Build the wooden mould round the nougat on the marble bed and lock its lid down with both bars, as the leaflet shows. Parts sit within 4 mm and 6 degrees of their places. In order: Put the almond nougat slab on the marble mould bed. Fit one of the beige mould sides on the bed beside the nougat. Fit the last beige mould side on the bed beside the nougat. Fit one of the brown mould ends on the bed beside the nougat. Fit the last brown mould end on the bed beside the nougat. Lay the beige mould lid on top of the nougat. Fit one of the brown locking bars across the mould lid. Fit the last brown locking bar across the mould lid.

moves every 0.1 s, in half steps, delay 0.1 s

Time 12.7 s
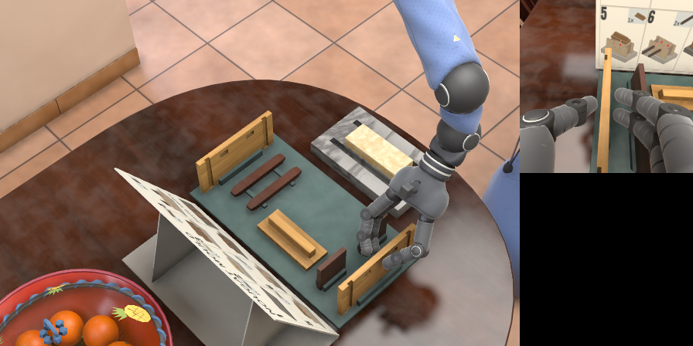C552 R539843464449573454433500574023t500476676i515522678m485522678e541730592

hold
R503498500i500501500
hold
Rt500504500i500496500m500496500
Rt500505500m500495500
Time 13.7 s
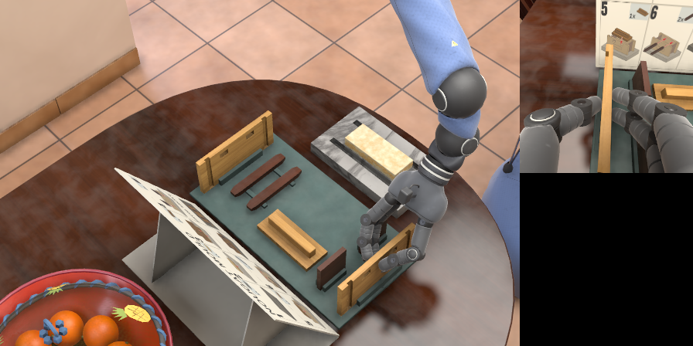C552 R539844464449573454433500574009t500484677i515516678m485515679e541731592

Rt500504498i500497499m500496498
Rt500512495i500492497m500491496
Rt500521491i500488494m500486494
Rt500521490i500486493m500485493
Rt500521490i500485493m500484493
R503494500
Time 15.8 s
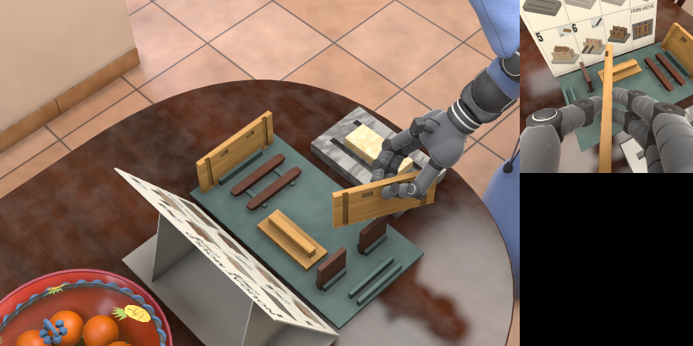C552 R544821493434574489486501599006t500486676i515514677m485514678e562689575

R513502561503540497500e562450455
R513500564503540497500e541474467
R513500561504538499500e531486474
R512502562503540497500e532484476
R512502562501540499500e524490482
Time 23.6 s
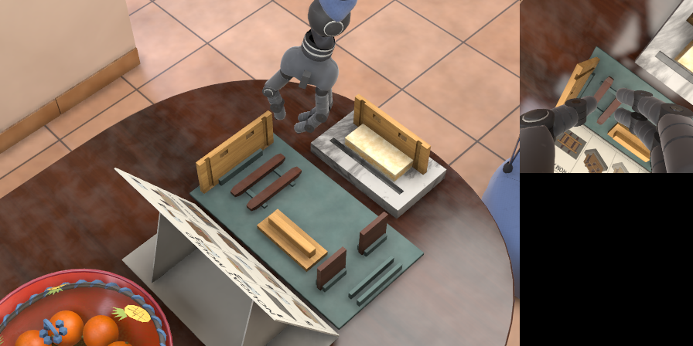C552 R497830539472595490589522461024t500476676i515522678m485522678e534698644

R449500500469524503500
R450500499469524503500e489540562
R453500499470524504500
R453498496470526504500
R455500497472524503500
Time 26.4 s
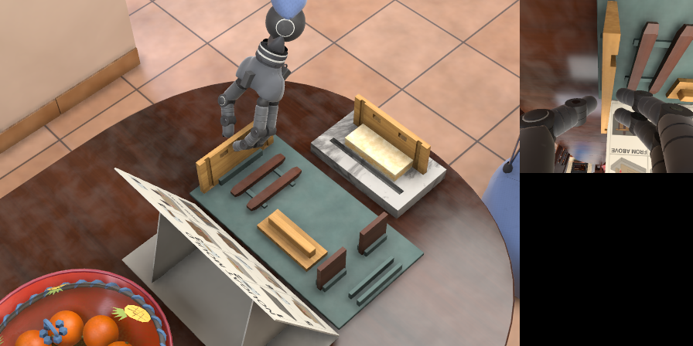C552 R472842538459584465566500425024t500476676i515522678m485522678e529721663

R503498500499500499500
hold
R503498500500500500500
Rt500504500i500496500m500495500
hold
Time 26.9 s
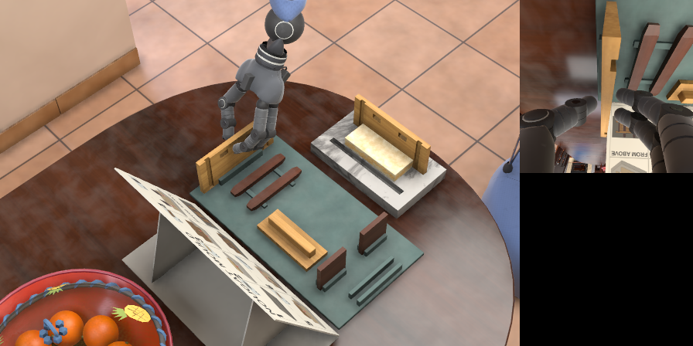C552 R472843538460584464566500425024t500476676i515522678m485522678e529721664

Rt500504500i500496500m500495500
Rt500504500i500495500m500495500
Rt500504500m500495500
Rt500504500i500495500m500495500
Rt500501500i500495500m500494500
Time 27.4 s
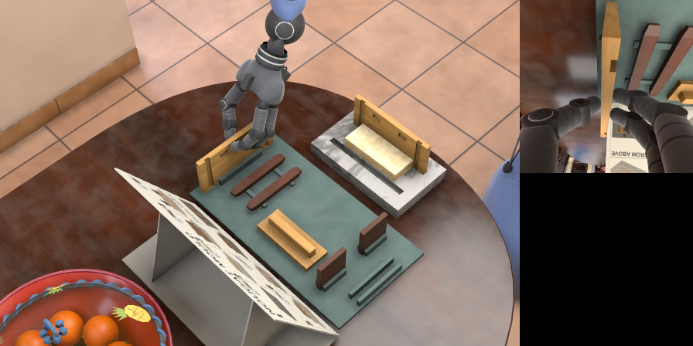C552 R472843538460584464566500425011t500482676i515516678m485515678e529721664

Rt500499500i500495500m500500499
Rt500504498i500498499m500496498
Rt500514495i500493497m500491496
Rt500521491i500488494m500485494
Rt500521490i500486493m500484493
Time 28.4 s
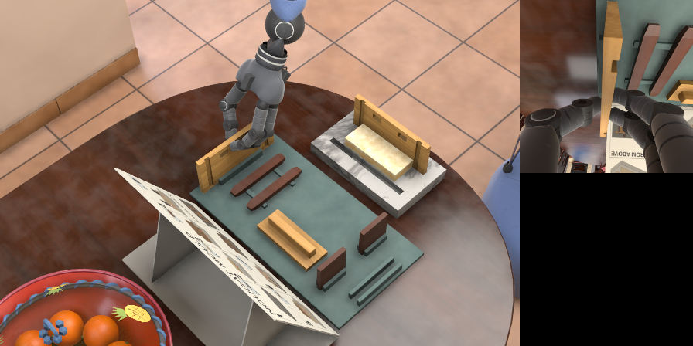C552 R472842538460584464566500425006t500484676i515513678m485513678e530720664

R508412497500494500500e509458514
R523418497501486501500e510456518
R541446496503474500500e509472525
R552478496501466499500e506492528
R554490494501462499500e504500527
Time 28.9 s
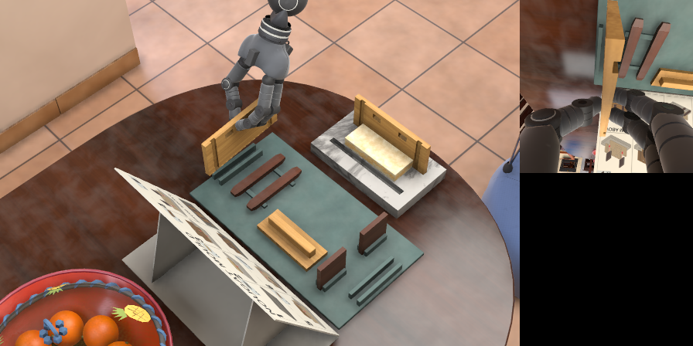C552 R478825537465584459576500435006t500484676i515513678m485513678e532711671

R554496497501462499500e503504523
R557494494500460497500e503500520
R555494496500462497500
R554494494501462499500
R554496494501462499500
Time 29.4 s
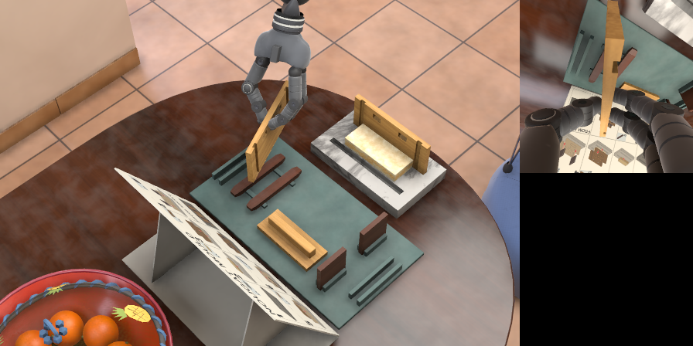C552 R493825536482585451594500466006t500484676i515513678m485513678e533709676

R555496493500462497500
R554496494501462499500e501496499
R554494494501462499500e501490493
R555494493501462499500
R555494493501462499500
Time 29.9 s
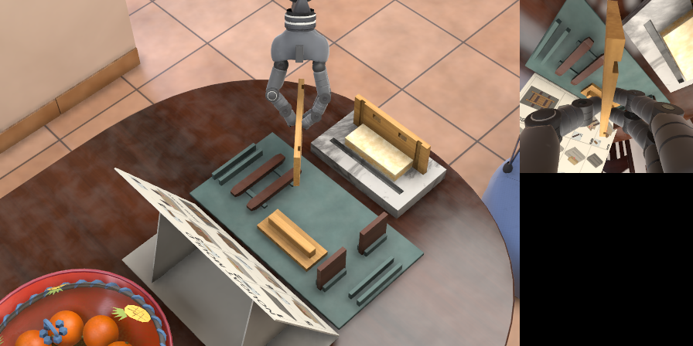C552 R508824534501586449600499500006t500484676i515513678m485513678e534707675

R554496494503462497500
R554494494503462497500
R555494493501462499500
R555496493501462499500e498490467
R555496493501462499500e500484463
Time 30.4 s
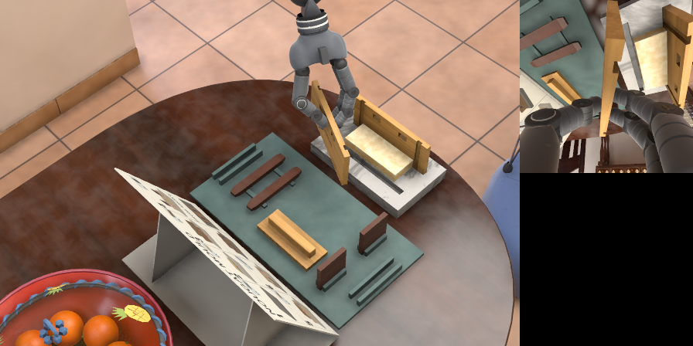C552 R524824532521586454592498539006t500484676i515513678m485513678e534704669

R554494491501464499500e500484460
R554494491501464499500e500486458
R551498494503464497500e500488458
R541508496501472499500e498496462
R524522496501484499500e496508470
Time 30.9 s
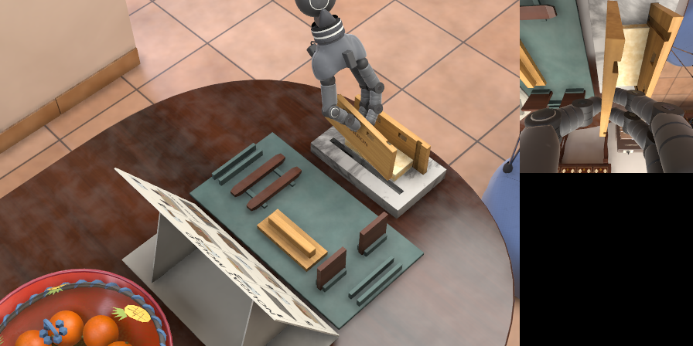C552 R537825531534587464576497565006t500484676i515513678m485513678e534699659

R514522497501492499500
R506512500
hold
hold
hold
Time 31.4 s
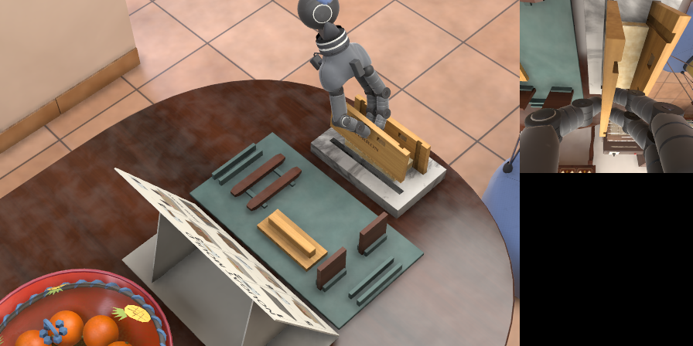C552 R538828531536587466573496568006t500484676i515513678m485513678e534701657

R501502499499500501500
R500512500496500501500
R501524501
R501532501
R501530499
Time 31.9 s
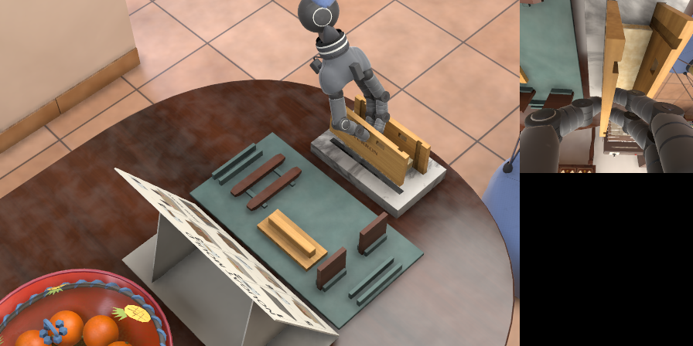C552 R538833531536586464573498568006t500484676i515513678m485513678e532705657

R503522497
R506514497
R507510496
R504506499496500499500
R501508501494500497500
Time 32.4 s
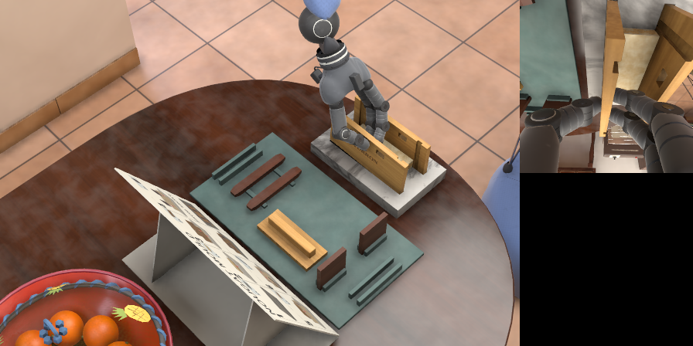C552 R538838531537585463573498568006t500484676i515513678m485513678e532708657

R497512506496500496500
R496512504496500496500
R499508501
hold
hold
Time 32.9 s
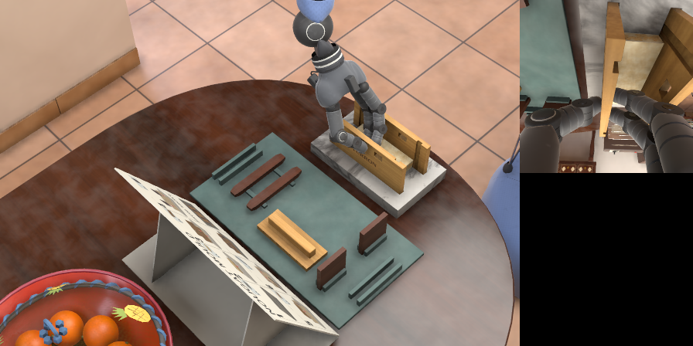C552 R538841531539583461573498568007t500484676i515514678m485514678e531712659

Rt500515494i500488495m500488495
Rt500505498i500496498m500496498
Rt500499500i500501500m500501500
Rt500498500i500502500m500502500
Rt500497500i500503500m500503500
Rt500496500i500504500m500504500
Rt500493500i500507500m500507500
R503498500t500496500
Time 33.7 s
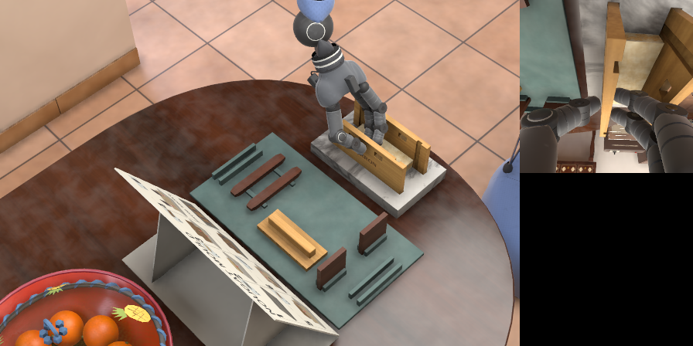C552 R538841531539583461573498568017t500479676i515519678m485519678e531712659

hold
hold
hold
hold
R501478499t500501500i500499500m500498500e503486500
R503456497t500504499i500497499m500496499
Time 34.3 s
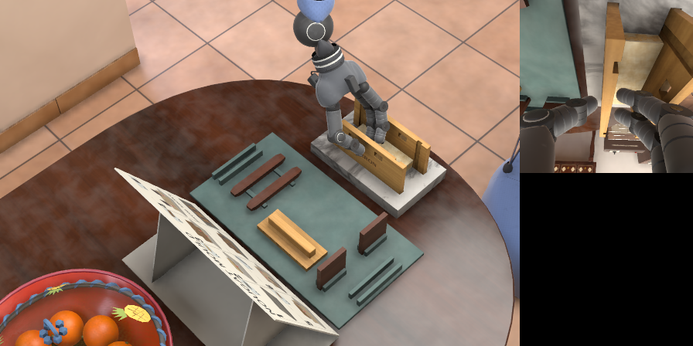C552 R537840531539583461573498568023t500477676i515523678m485522678e531711659

R504436490500494503500t500501500i500499500m500498500
R504432484500484506500t500504499i500497499m500496499
R503452472501476510500t500499500i500500501m500499500
R503482463501470513500t500499501m500501501
R501498459501466516500m500502501e507480417
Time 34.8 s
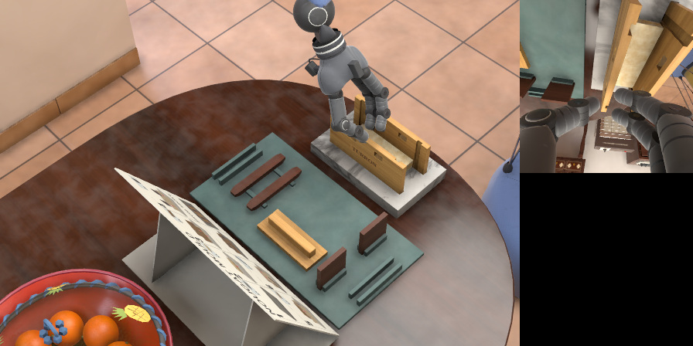C552 R538828525539587468559503581019t500478676i515521678m485519678e534700651

R503498460501464516500e505490424
R504496462501466516500m500501500
R504496462500466514500
R504496462500466514500
R503498460501466516500e518488422
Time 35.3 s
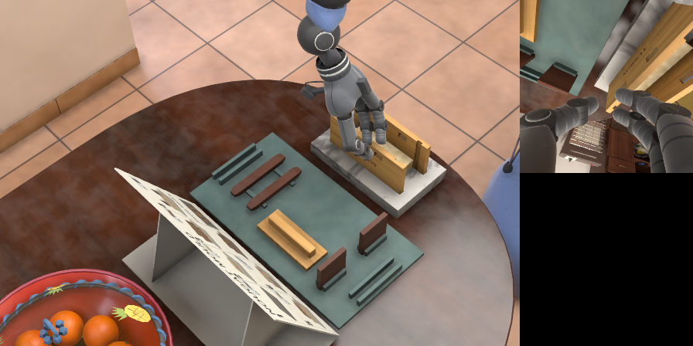C552 R538827516536591479532509594021t500478677i515521678m485521678e537694630

R503498460500466517500e515498428
R504500462500466517500e520492429
R503502463501466516500e525488424
R504506462501468516500e522498426
R504508462500468514500e518508433
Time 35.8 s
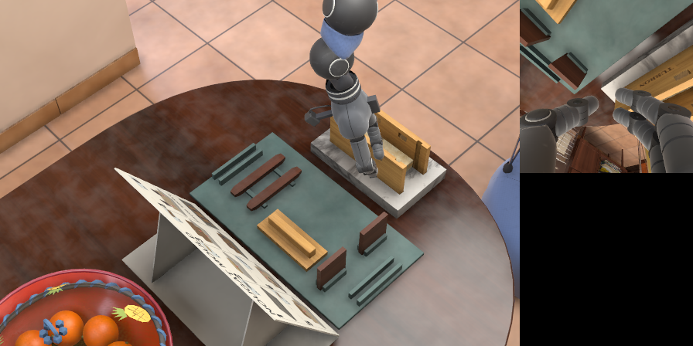C552 R537829506527596490499511599021t500478677i515521678m485521678e543691611

R504510462500466514500e521506433
R504512462500466517500e522508435
R506512460500466517500e521512436
R506512463500466517500e522512438
R504512462500466517500e524512442
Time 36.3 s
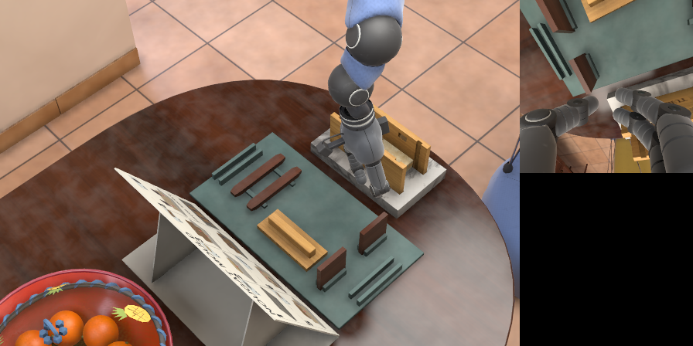C552 R537832496516599497467509594021t500478677i515521678m485521678e549692595

R506512463501466516500e521518445
R504512462500468514500e522514446
R504512465500468514500e522514449
R504510467500470514500e514524460
R506508475500476511500e507524473
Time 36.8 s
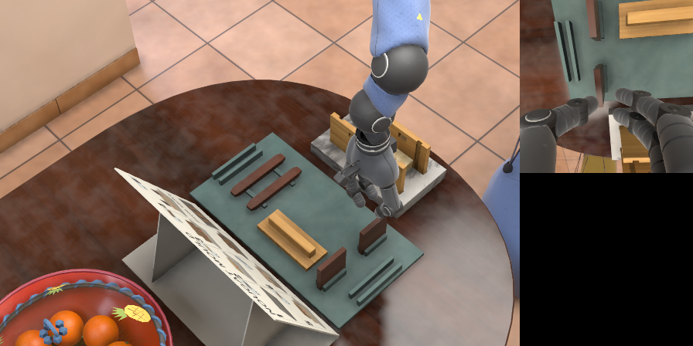C552 R538836486503600500437502578021t500478677i515521678m485521678e554696582

R504504484500484508500e503520483
R503500492e501514490
Re500510494
hold
hold
R504518499497500500500
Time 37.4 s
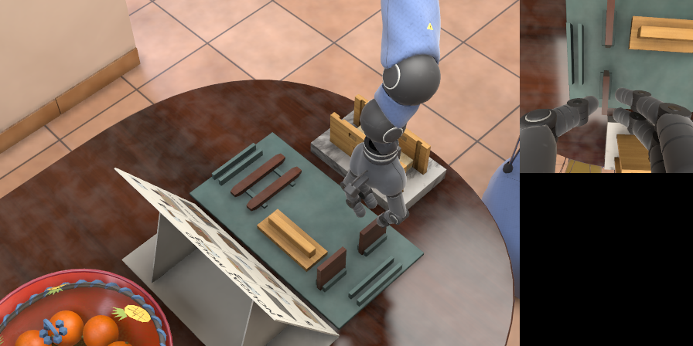C552 R538837485500600500434500575021t500478677i515521678m485521678e554698581

R504536499
R504544499
R501536499
R503520500
hold
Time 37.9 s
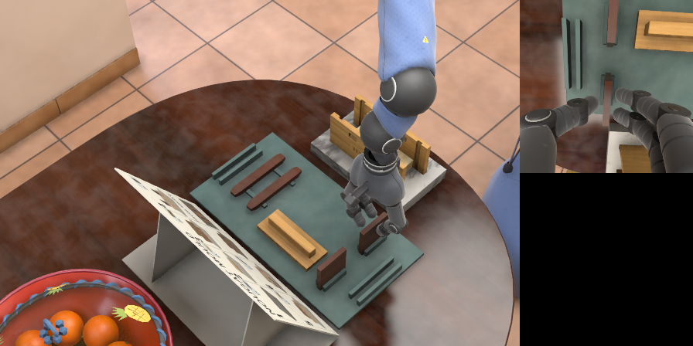C552 R538846484501600499434501575021t500478677i515521678m485521678e553704580

hold
hold
hold
R501498499
hold
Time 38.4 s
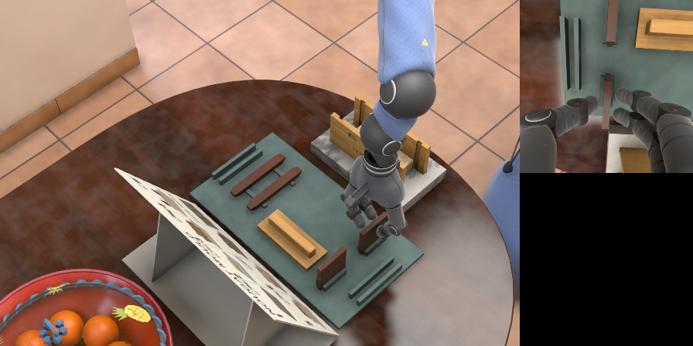C552 R538846484500600499434501575021t500478677i515521678m485521678e553704580

R500498500
hold
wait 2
Rt500505500i500494500m500494500
hold
Rt500505500i500494500m500494500
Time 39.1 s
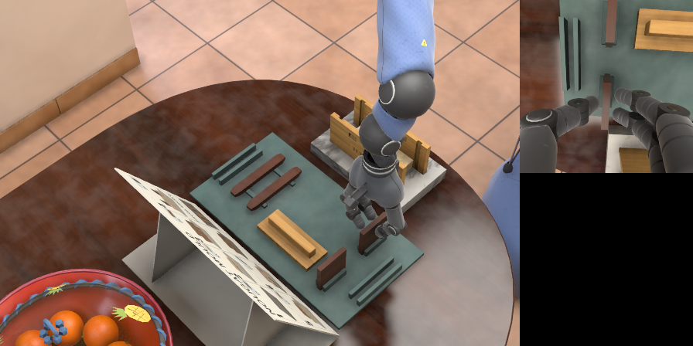C552 R538846484500600499434501575013t500481677i515517679m485517679e553704580

Rt500505500i500494500m500494500
Rt500505500i500494500m500494500
Rt500501500i500494500m500498500
Rt500505498i500496498m500496498
Rt500513494i500491495m500490495
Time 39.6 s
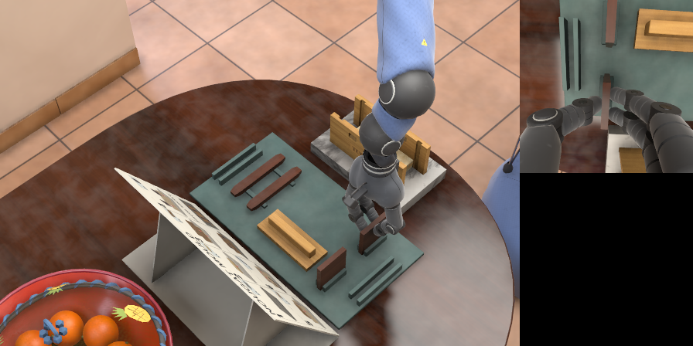C552 R538846484500600499434501575007t500483677i515512679m485513679e553704580

Rt500521490i500486493m500484493
Rt500522489i500484492m500484492
Ri500484493m500483493
hold
R504488499
R503470500
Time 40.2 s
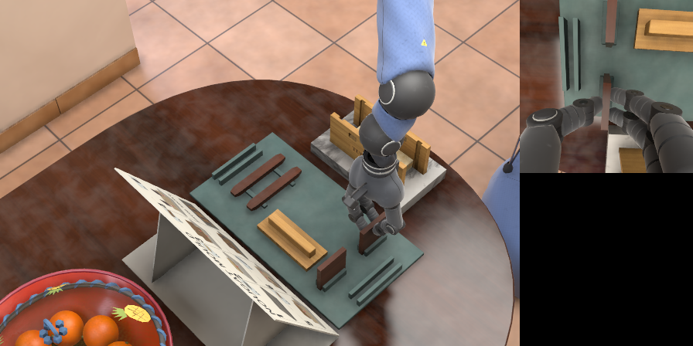C552 R538846484500600499434501575004t500485676i515512678m485512678e553704580

R503446500
R503422500
R503406503
R507400510500500500500
R516412530500500503500
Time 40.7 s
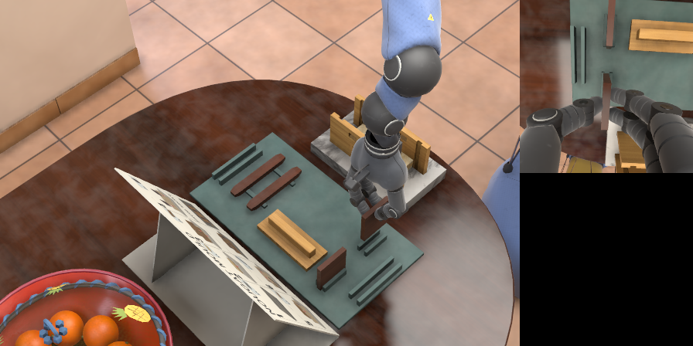C552 R538828485500600499434501575004t500486676i515512678m485512678e555690585

R530426552499500504500e502436555
R541450572499500504500
R550472583497500506500
R551488587499500507500
R551494588499500507500
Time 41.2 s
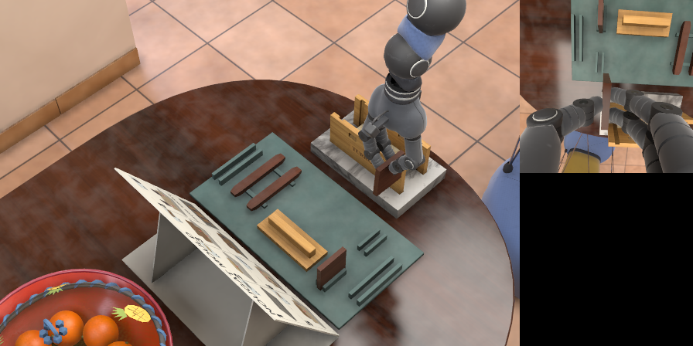C552 R547814502494600496434499575004t500486676i515512678m485512678e553676604

R551496585500500506500
R550498580499500504500
R538506564499500504500e493490541
R523518534
R511522511
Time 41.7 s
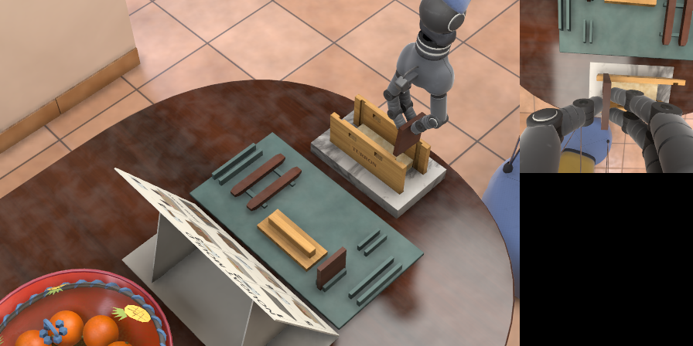C552 R559815522489599494434497575004t500486676i515512678m485512678e551671617

hold
hold
hold
hold
R503498500
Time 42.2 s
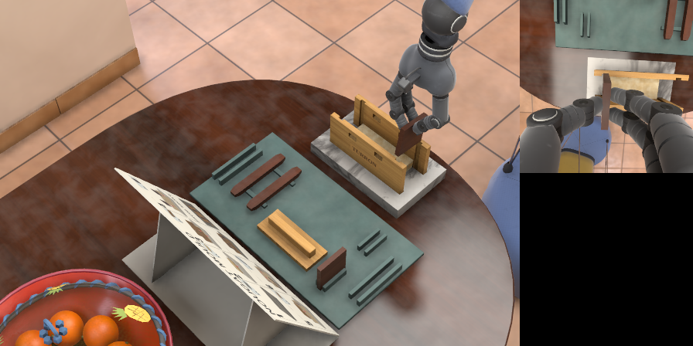C552 R559817523489599494434497575004t500486676i515512678m485512678e550672617

hold
R503502497501500499500
R503504497
R503508497501500499500
R504510499
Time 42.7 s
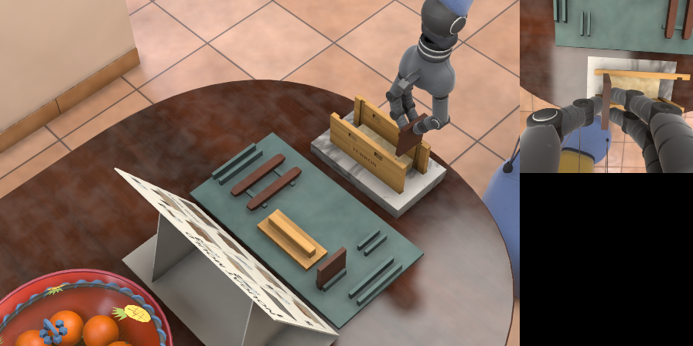C552 R559819523490599495434497575004t500486676i515512678m485512678e550673616

R506510500
R506506503
R503506500503500497500
R499508496507500493500
R493516490510500490500
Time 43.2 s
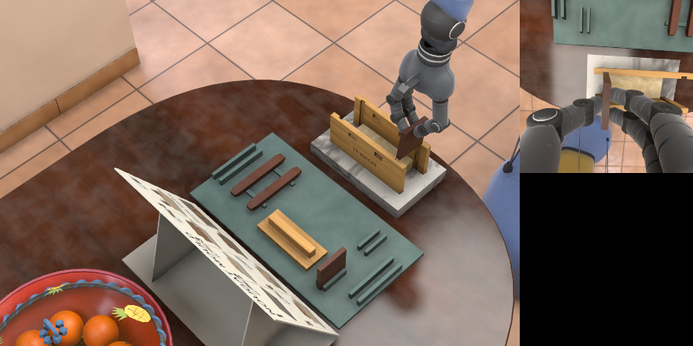C552 R560821523492600497434497575004t500486676i515512678m485512678e549676614

R491526489511500489500
R497542492507500493500
R501556496
R504558499500500500500e486542480
R503554500e489538483
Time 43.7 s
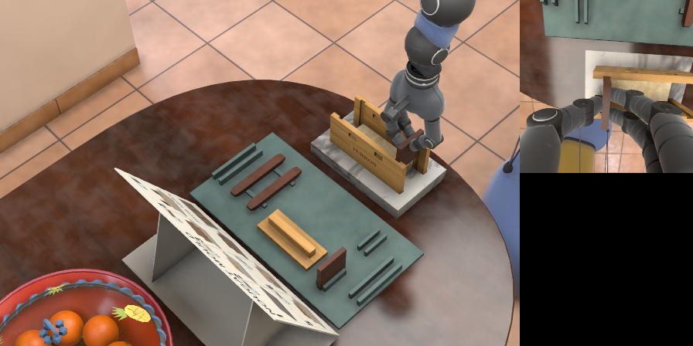C552 R558833521499600503433497575004t500486676i515512678m485512678e547685607

R503542500e490532487
R504528499
R501512499
hold
hold
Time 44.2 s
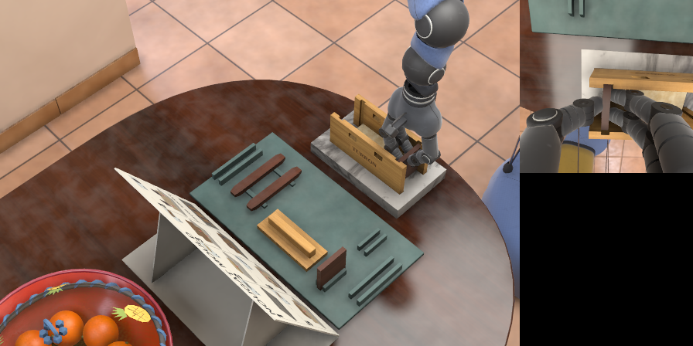C552 R558841521499600503433497575004t500486676i515512678m485512678e545690605

hold
Rt500510496i500492497m500491497
Rt500499500i500499500m500499500
Rt500498500i500501500m500501500
Rt500498500i500503500m500503500
R504500499t500497500i500504500m500504500
Rt500494500i500507500m500508500
Rt500495500m500506500
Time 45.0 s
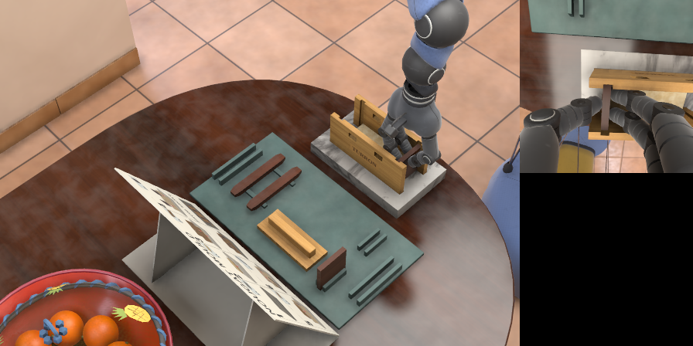C552 R558841521499600503433497575012t500482677i515516678m485516679e545690605

Rt500498500
hold
hold
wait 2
R501476499m500500499
R499454496
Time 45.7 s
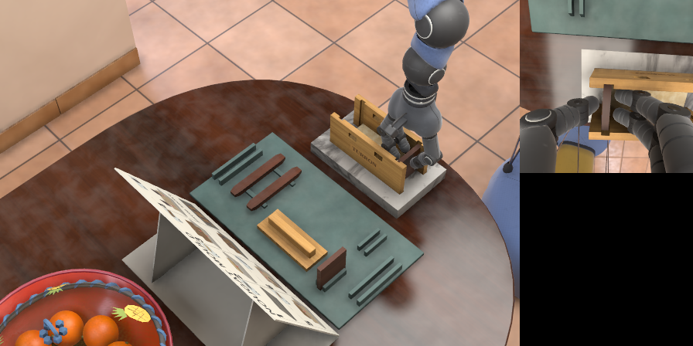C552 R558840521499600503433497575020t500478676i515521678m485521678e546689606

R487440479
R470442456
R453462431499500499500
R440488415e515518445
R436504411e517528432
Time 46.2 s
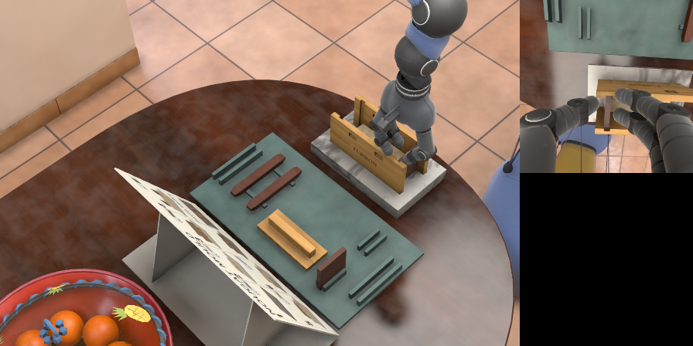C552 R550829510499600502433498575020t500478677i515521678m485521678e549686600

R437508410497500500500e518536428
R439512411e517544429
R439514414
R437514410e517568426
R437516410497500503500e515586425
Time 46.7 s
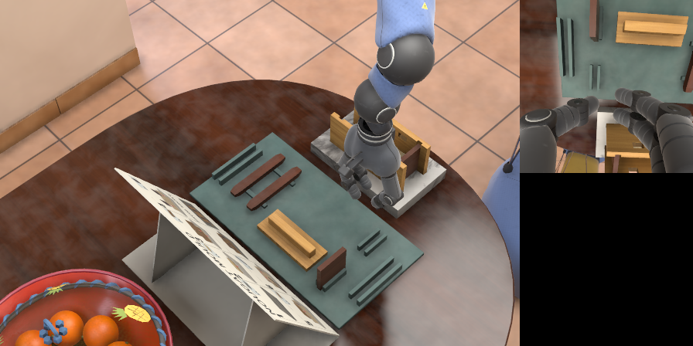C552 R532832487501600501433499575020t500478677i515521678m485521678e555697580

R440518415496500501500e515596428
R446516421e524598425
R457512441e525582438
R473508459
R489502480
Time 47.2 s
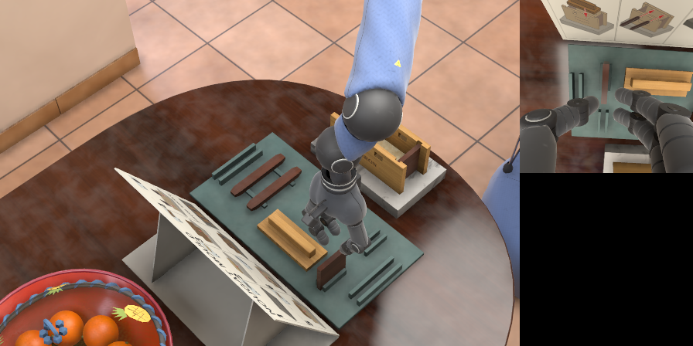C552 R517837467501600500433501575020t500478677i515521678m485521678e561717564

hold
hold
R499498501
hold
R501510501
